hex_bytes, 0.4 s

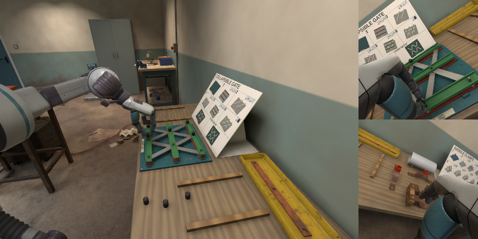R -190 252 57, 0 100 0, 99 0 -17, 119, tips 21 -14 152, 30 130 154, 6 130 155. L -150 358 620, 7 100 1, -98 7 -17, 2, tips 21 -41 153, 24 -71 155, 9 -55 79. Camera 424, -1 43 90, 100 2 0

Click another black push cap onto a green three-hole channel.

7FF7FF80080080080000080080080080080080080080080080780684D800800800FFF800800800800800800800800800
